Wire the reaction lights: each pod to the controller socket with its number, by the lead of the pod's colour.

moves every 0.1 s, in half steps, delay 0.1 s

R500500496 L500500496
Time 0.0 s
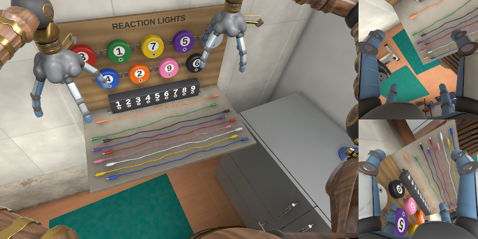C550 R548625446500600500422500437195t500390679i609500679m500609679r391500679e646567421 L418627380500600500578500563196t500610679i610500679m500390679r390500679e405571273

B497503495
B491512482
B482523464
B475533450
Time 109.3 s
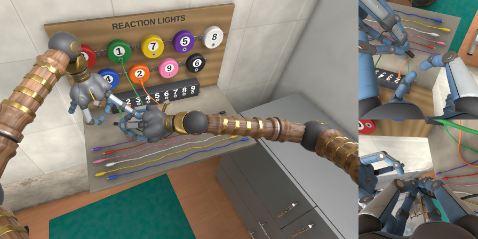C550 R454661379409534522507567426002t500489679i511500680m500510680r490501680e619644359 L437655383519598495477500403020t500519662i643500660m500480663r356500659e402604284

R531510505498516492500 L451474441500478512500
R546514510496524489500 L452490424499472514500r498500498e466468443
R556516516496532489500 L454498415499468514500e464460431
R561520517496536489500t500509495i487500492m500487492r514499492 L455500413499468514500e469468432
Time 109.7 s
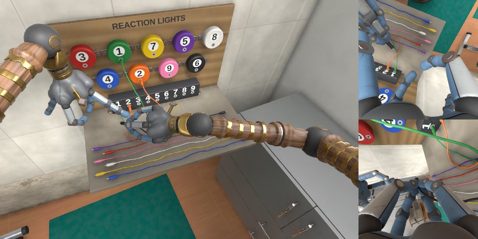C550 R461663382413540531502564423002t500489679i511500680m500510680r490501680e622649354 L424645373511599498493499400020t500519662i642500661m500480663r356500659e393594272

R562522519497536490500i486500492m500486492r515499492 L461502423501472513500e478482443
R562522519498536492500t500510495i485500492m500485492r516499491 L469502440502478511500
R562524519501538495500 L480502463499486505500
R561524520502538496500 L490502483
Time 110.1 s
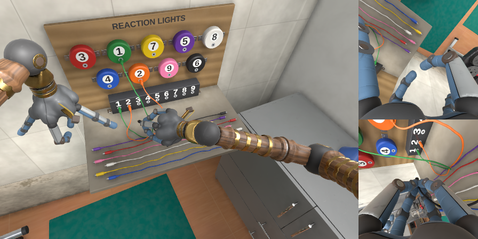C550 R474666386425545548488562423001t500489679i511500680m500510680r490501680e625660344 L416645358501600500513500401020t500519662i642500661m500480663r356500659e387591255

R561524520503538498500i485500491m500485491 L497502495500500500500
R562522519505538501500 Lr497500497
R562522519508538502500
R561524517509536504500
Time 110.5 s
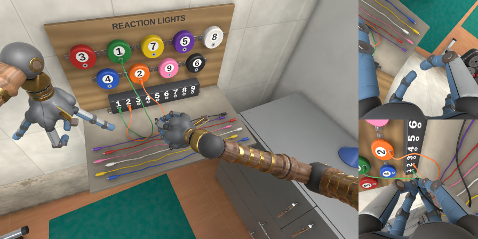C550 R490672392444545569466564431001t500489680i511500680m500510680r490501680e626671331 L414645355500600501517501401020t500519662i642500661m500480663r356500659e386591253

R558524519511534507500
R554524521514532508500
R538526533511528507500
R515532549508518505500
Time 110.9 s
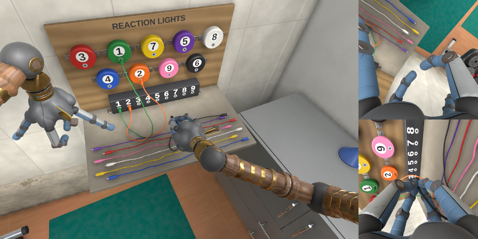C550 R504676397461537584447566447001t500489680i511500680m500510680r490501680e627679317 L414645355500600500517500401020t500519662i642500661m500480663r356500660e386591253

R492534565505510501500
R478534576
R468536579
R466536580
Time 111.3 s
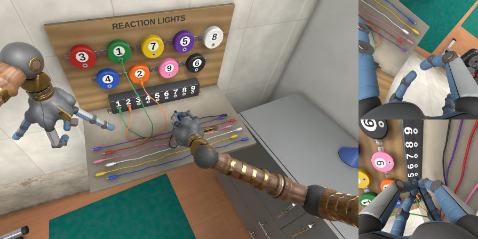C550 R506682409468532589441567455001t500489680i511500680m500510680r490501680e623680318 L414645355500600500517500401020t500519662i642500661m500480663r356500660e386591253

R467532578
R472528575
R475520564
R479512547
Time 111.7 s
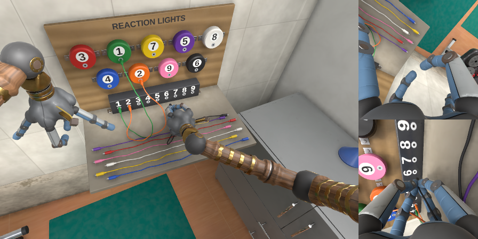C550 R499690429469532589441567455001t500489680i511500680m500510680r490501680e616674328 L414645355500600500517500401020t500519662i642500661m500480663r356500660e386591253

R486504532
R490502515
R494500506t500509495i487500492m500487492r514499492
Rt500508496i488500494m500489494r512499494
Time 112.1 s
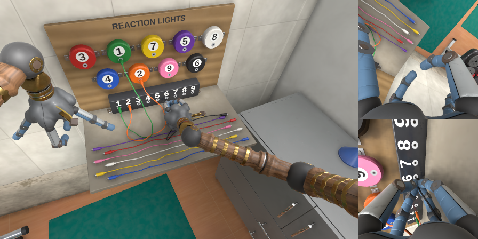C550 R496692437468532589441567455001t500489680i511500680m500510680r490501680e612671334 L414645355500600500517500401020t500519662i642500661m500480663r356500660e386591253

hold
Rr512499493
Rr513499493
R499498498
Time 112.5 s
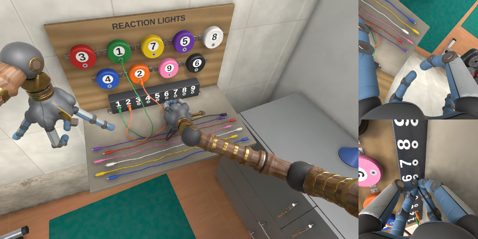C550 R495692437468532589441567455002t500489680i511500680m500511680r490501681e612671334 L414645355500600500517500401020t500519662i642500661m500480663r356500660e386591253

R498498501
R496498505
R494498506
R494498506
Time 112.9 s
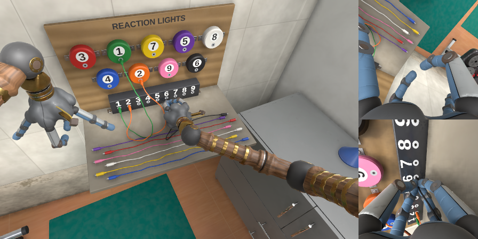C550 R495692438468532589441567455002t500489680i511500680m500511680r490501681e612670334 L414645355500600500517500401020t500519662i642500661m500480663r356500660e386591253

R495500508
R497504507
R498508504
R499510505t500509495i487500492m500487492r514499492
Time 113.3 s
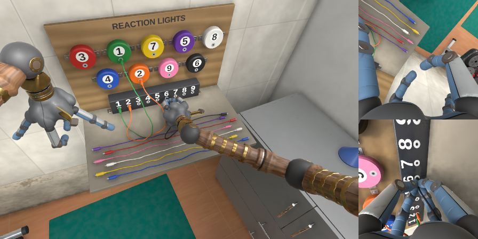C550 R494692440468532589441567455001t500489680i511500680m500511680r490501681e611669336 L414645355500600500517500401020t500519662i642500661m500480663r356500660e386591253

R499512505i486500492m500485492r515499492
R500510504t500510494i484500491m500484491r517499490
R500508504
hold
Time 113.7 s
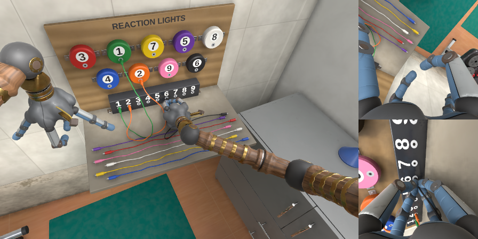C550 R495694440468532589441567455001t500490680i511501680m500511680r490501681e611670335 L414645355500600500517500401020t500519662i642500661m500480663r356500660e386591253

R499502505r516499491
R499502505
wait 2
R498502508
R498502513
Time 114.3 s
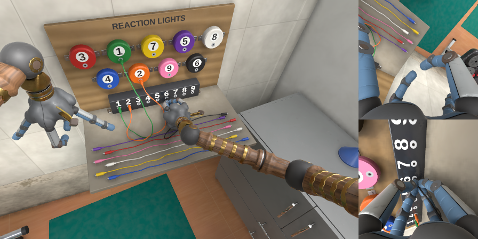C550 R495694440468532589441567455001t500490679i511501680m500511680r490501680e611670335 L414645355500600500517500401020t500519662i642500661m500480663r356500660e386591253

R497502518
R496502521
R498502520
hold
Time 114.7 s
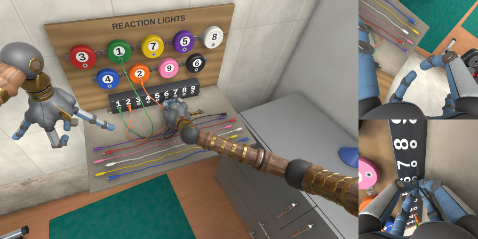C550 R494694441468532589441567454001t500490679i511501680m501511681r490502680e610669336 L414645355500600501517501401020t500519662i642500661m500480663r356500660e386591253

hold
R498502513
hold
hold
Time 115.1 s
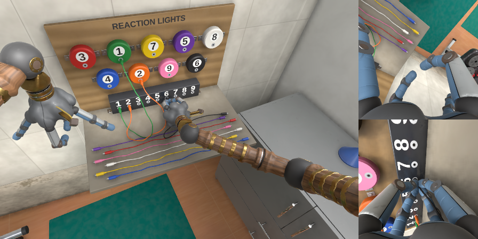C550 R494694442468532589441567454001t500490679i511501681m501511680r490502680e610669336 L414645355500600500517500401020t500519662i642500661m500480663r356500660e386591254

R499502510t500509495i484499491m499484491 L499516505500498500500
R499502505t500504497i491499493m499491493r508498494 L499532514500496500500
R499500503t500494499i503499497m499503497r496498497 L501558530500494500500
R499500498t500487500i511499499m499511499r487498499 L503580540500492500500e519528552
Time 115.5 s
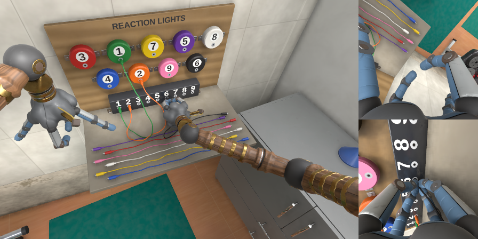C550 R494694441468532589441567454001t500490679i511501680m501511680r490502680e610669336 L414648357500600500518500402020t500519662i642500661m500480663r356500660e387593255

Rt500486501i513499500m499513500r486498500 L506592545500492500500e523534554
R500496493m500511501r487499501 L506592545500490500500e527536556
R502494487500500500500t500497500i505500500m500505500r495500501 L506594545500490500500e530540559
R503490482t500499500i502500500m500502500r498500501 L505594544503490501500e532540558
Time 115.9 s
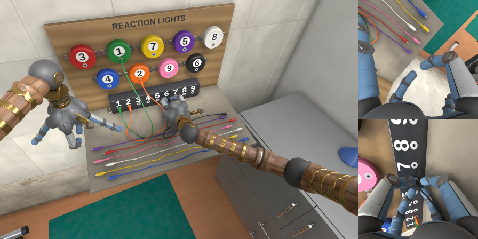C550 R494694442468532589441567455024t500477679i521500679m500521679r479500678e610669336 L415664366500600499523499403020t500519662i642500661m500480663r356500660e391601264

R507484473t500494500i506500500m500506500r494500500 L505592539503492501500e531538549
R511478461t500488500i512500500m500512500r489500500 L504584530503494501500
R516470449t500489500i512500500m500512500r488500500 L502568515501496502500
R520458437t500493500m500510500 L500548504
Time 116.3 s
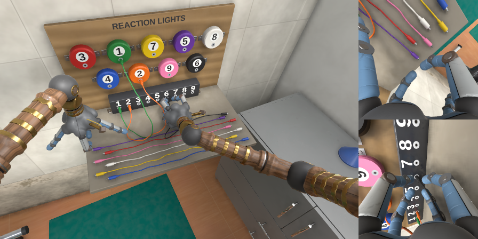C550 R496690436468533589441567454039t500470679i529500679m500529679r471500679e613671333 L417686376501600499531499405020t500519662i642500661m500480663r356500660e397610272

R524448427 L500526500
R524446423m500502500e541518467 L499512498
R517448427501496502500
R509454434501490502500m500499500
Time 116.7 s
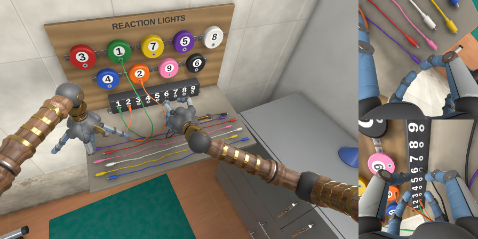C550 R502680421468532589441567454056t500463679i537500679m500538679r463500679e619675326 L417693377500600499531499405020t500519662i642500661m500480663r356500660e398614273

R498460443505482504500
R487466452510474508500
R482470457512470509500
R480472458513470511500
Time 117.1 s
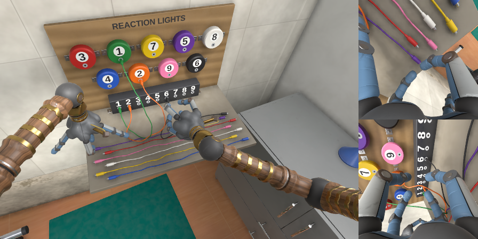C550 R502670408455528585445566449055t500463679i537500679m500538679r463500679e628677321 L417693377500600499531499405020t500519662i642500661m500480663r356500660e398614273

R478472459516470511500 L499502498
R478472459517470513500
R478472459519472512500
R477474458518472510500
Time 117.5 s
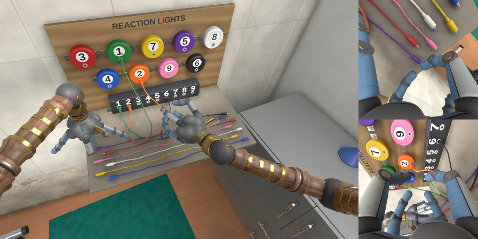C550 R497663399436514575451568446055t500463679i537500679m500537679r463500679e638674320 L417693377500600499531499405020t500519662i642500661m500480663r356500660e398614273

R477472458510474501500
R478470459500476493500
R477468462494474485500e545414592
R477468462490472480500e539400598
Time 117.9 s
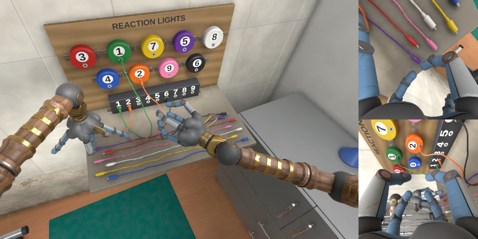C550 R492657390422508563461571442055t500463679i537500679m500537679r463500679e645668327 L417693377500600499531499405020t500519662i642500661m500480663r356500660e398614273

R476466460489470478500e532394593
R478466459490470480500e527392584
R477468458490468483500e524388576
R476468460491468485500e522386568
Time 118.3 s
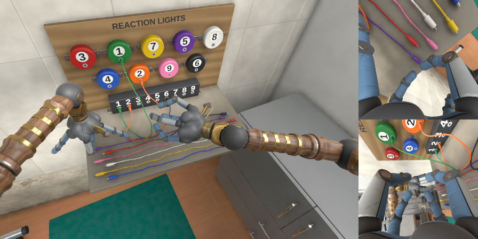C550 R488651383414522547482571432055t500463679i537500679m500537679r463500679e648647347 L417693377500600499531499405020t500519662i642500661m500480663r356500660e398614273

R481472467491472489500
R485480474494478494500
R491488485498486497500
R495496491499494498500
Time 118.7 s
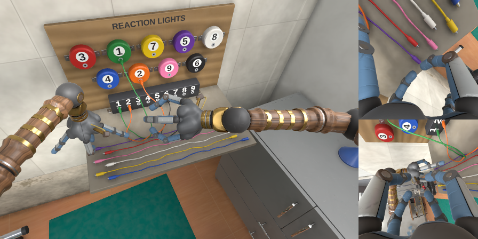C550 R483645374409533526503567426055t500463679i537500679m500537679r463500679e648627361 L417693377500600499531499405020t500519662i642500661m500480663r356500660e398614273

hold
hold
hold
hold
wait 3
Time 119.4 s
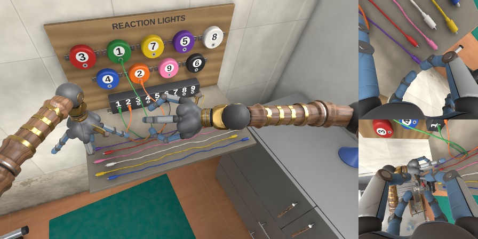C550 R482644373409534522507566426055t500463679i537500679m500537679r463500679e648623362 L417693377500600499531499405020t500519662i642500661m500480663r356500660e398614273

R498502497 L499510498
L499520498502500499500
L500532496
L500540496e510510513
L499540498
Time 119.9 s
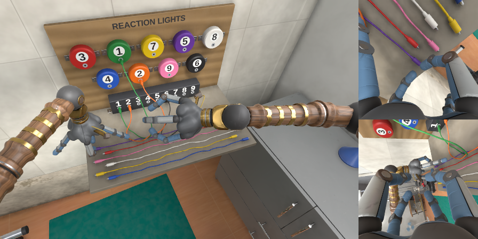C550 R483644373409534522507566426055t500463679i537500679m500537679r463500679e648623362 L417697377500600500531500405020t500519662i642500661m500480663r356500660e399616273

L499532498
L498520497
L499510498
L499506498i504500496
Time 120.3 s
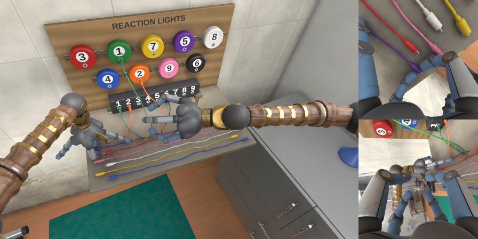C550 R482644373409534522507566426055t500463679i537500679m500537679r463500679e648623362 L417704377500600500531500405019t500519662i643500661m500480663r356500660e400619273

L499506498501500502500i505500495
hold
Lt500501501i506500494
Lt500498501i505500495m500502501r498500498
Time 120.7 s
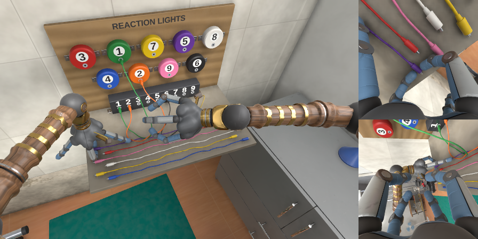C550 R482644373409534522507566426055t500463679i537500679m500537679r463500679e648623362 L417704377500600501531500405019t500519662i643500660m500481662r356500660e400619273

Lt500496501i503500497m500504501
Lt500496500m500505500
Lt500495500m500505500
Lt500495500m500505500
Lt500499500m500502499
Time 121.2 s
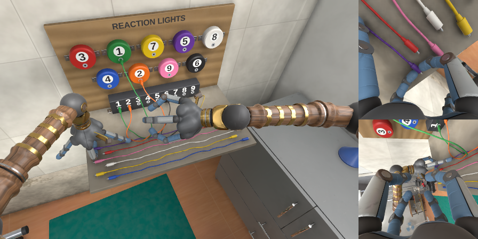C550 R483644373409534522507566426055t500463679i537500679m500537679r463500679e648623362 L417704377500600501531501405010t500515663i643501660m500485663r357500661e400619273

L500506496t500496497i501499499m500507495r499500499
Lt500493495i497499503m500512492r503500502
Lt500492494i493500506m500513491r507500505
L499500498i490500508r507500506
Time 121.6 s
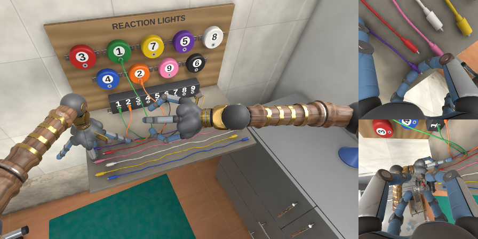C550 R482644373409534522507566426055t500463679i537500679m500537679r463500679e648623362 L417704377500600501531500405008t500513662i643500660m500486662r360500663e400619273

L499494498r504500503
L498480497i489500508r502500501
L498464497i491500507
L503446498500502500500r504500502e495464515
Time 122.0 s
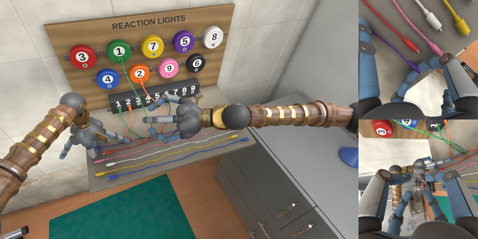C550 R483644373409534522507566426055t500463679i537500679m500537679r463500679e648623362 L417702377500600501531500405007t500513662i635500667m500487662r369500670e400618273

L509432499499506498500i495500503r506500503e494458517
L524428502499514494500i497500502r506500504e499460526
L543430505498522492500i498500501r507500504
L555432507498530489500i497500501
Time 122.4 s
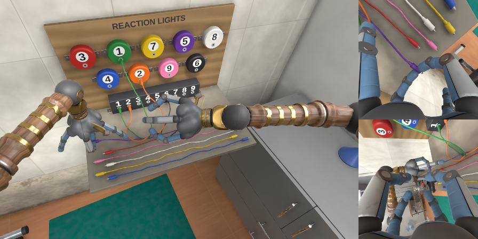C550 R482644373409534522507566426055t500463679i537500679m500537679r463500679e648623362 L420688377502600500526500403007t500513662i628500672m500487662r375500673e397611273

L561432505499534487500i498500501r502500501
L562432507499534487500i496500502r502500500e514470538
L562436507500534488500i495500503e516468542
L561446508502532487500i496500502r502500501e518476543
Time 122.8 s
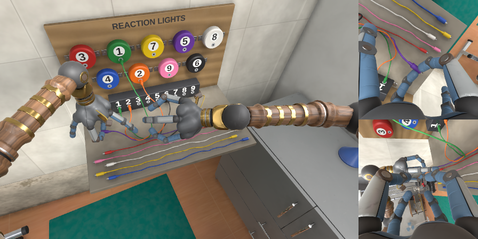C550 R483644373409534522507566426055t500463679i537500679m500537679r463500679e648623362 L432674379509600499505498400007t500513662i625500673m500487662r379500675e398606277

L553460508502530487500i497500501r504500502e520484542
L538482505501522490500e520492537
L524500505500514493500i497500501
Li496500502
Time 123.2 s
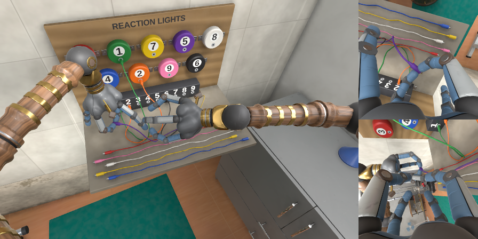C550 R483644373409534522507566426055t500463679i537500679m500537679r463500679e648623362 L446663381517598496480500402007t500513662i620500675m500487662r383500677e400602282

hold
hold
hold
hold
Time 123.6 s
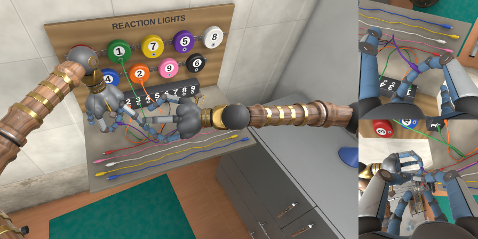C550 R482644373409534522507566426055t500463679i537500679m500537679r463500679e648623362 L447664381518598496477500403007t500513662i617500677m500487662r384500677e401603283

hold
R482508501500498500500
R464514505t500503500i497500500m500498500r503500500
R440522512500498500500t500509500i492500500m500492500r509500500
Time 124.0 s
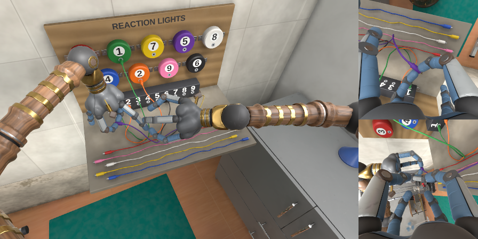C550 R481645373408534521507566426055t500463679i537500679m500537679r463500679e646623363 L447663381518598496477500403007t500513662i616500677m500487662r384500677e401603283

R421528517502496499500t500512500i488500500m500489500r512500500
R417534517502496499500t500508500i489500500m500488500r511500500
R425534514500498500500t500506500i494500500m500495500
R445536509500498500500t500501499i499500499r502500499
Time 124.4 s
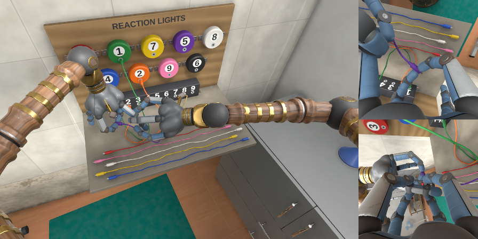C550 R468649376408534519510567426037t500473679i529500679m500529679r471500679e632624367 L447664381518598496477500403007t500513662i616500677m500487662r384500677e401603283

R465536504t500505498i495500497m500496498r506500497
R478532502t500501500i498500500m500497500r501500500
R484528500
R490520499m500500501
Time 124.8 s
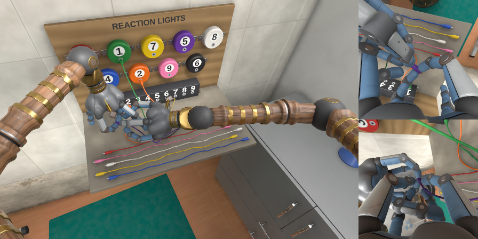C550 R457658379408535518511566426026t500478678i523500678m500523678r478500678e623627368 L447664381518598496477500403007t500513662i616500677m500487662r384500677e401603283

R493512497
hold
hold
Rt500503500i497500500m500497500r503500500
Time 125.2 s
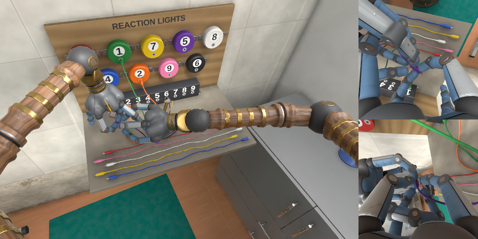C550 R456661379408535518511566426027t500477679i523500679m500523679r477500679e622629367 L447664381518598496477500403007t500513662i616500677m500487662r384500677e401603283

Rt500505500i495500500m500495500r506500500
Rt500505500i495500500m500495500
Rt500505500i494500500m500494500r506500500
Rt500505500i494500500m500494500r506500500
Rt500505500i494500500m500494500r506500500
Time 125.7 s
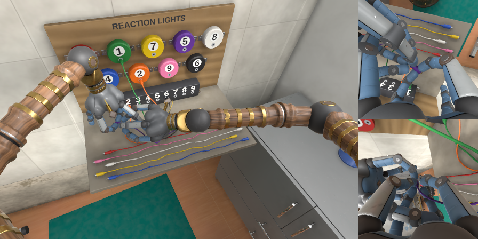C550 R456661379408535518510566426016t500482679i518500679m500518679r482500679e622629367 L447664381518598496477500403007t500513662i616500677m500487662r384500677e401603283

Rt500506499i494500499m500494499r507500499
Rt500506499i494500499m500494499r507500499
Rt500501500i494500500m500494500r502500499
Ri494500499m500494499
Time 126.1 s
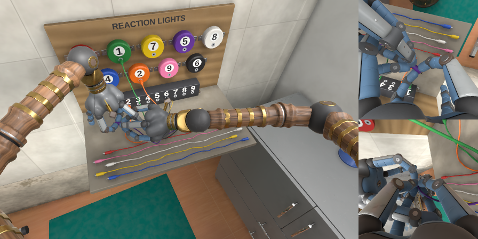C550 R456661379408535518510566426006t500487679i513500679m500513679r487500680e622629367 L447664381518598496477500403007t500513662i616500677m500487662r384500677e401603283

Rt500503499i496500498m500497498r505499498
R496502498t500507497i492500495m500493495r511500495
Rt500509496i490500494m501491494r514500494
Ri490500494
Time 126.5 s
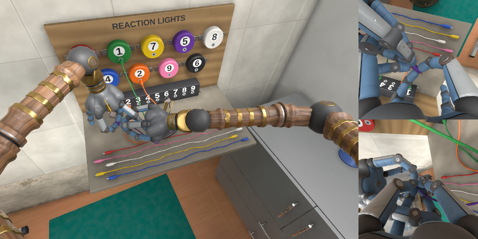C550 R456661379408535518510566426003t500488680i510500680m500510679r488500680e622629367 L447664381518598496477500403007t500513662i616500677m500487662r384500677e401603283

R496502498
Rm500490494r512499493
R496502498t500508496i489500494m500489494r513499493
Rt500509495i488500493m500488493r514499492 L501500497
Ri487500492m500487492r515499491
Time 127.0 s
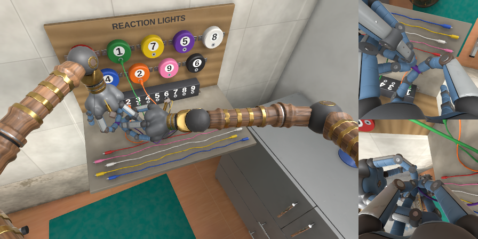C550 R456661379408534518510566426001t500489679i510500679m500510679r489501680e621629367 L447664381518598496477500403007t500513662i616500677m499487662r384500677e401603283

Rt500510494i486500492m500486492r516499491
hold
Lt500494496m501509494
Lt500498499m500503498
Lt500501500m500499500
hold
Lt500502499m500499499
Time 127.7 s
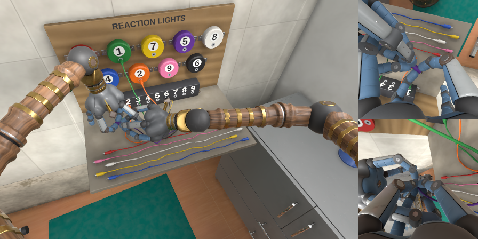C550 R456661379408534518510566426001t500489679i510500679m500510679r489501680e621629367 L447664381518598496477500403008t500514663i616500677m499486663r384500677e401603283

Rt500507496i490500494m500490494r512499493 Lt500503500m500497500
Lt500505500i505500497m500495500r494500497
Li517500490r483500491
Li520500488r480500488
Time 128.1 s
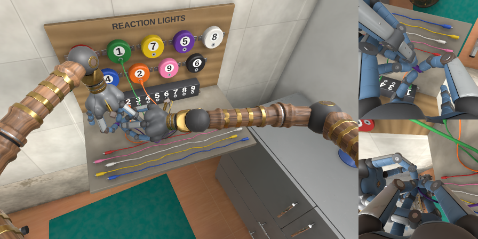C550 R455661379408535518510566426001t500489679i510500679m500510679r489501680e621629367 L447664381519598496477500403013t500516663i616500677m499484662r384500677e401603283

Li516500490m501499500r481500487
L496500498i513500491r486500489
L490498499i510500492r490500492
L482492501i506500495r494500495
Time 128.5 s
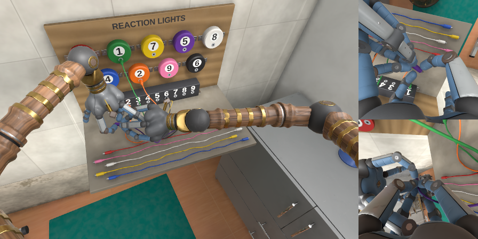C550 R455661379408535518510566426001t500489679i510500679m500510679r489501680e621629367 L447664381518598496477500403019t500519663i636500665m500481662r363500664e401603283

L465474504i507500494
L451458508i507500494r498500499
L443442506i504500497e502456515
L442432500501498502500i501500499e499448514
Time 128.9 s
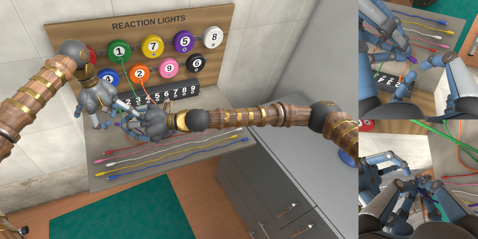C550 R455661379408535518511566426001t500489679i510500679m500510679r489501680e621629367 L440658383518598496477500403019t500519663i645500658m500481662r354500658e400600283

R508504498499506498500 L444442480500490504500i499500501e490454494
R519506500497512495500 L447464455499482510500
R533510501496520489500e533532478 L449482430498474513500
R545514501495528487500e535544470 L453496416499470514500
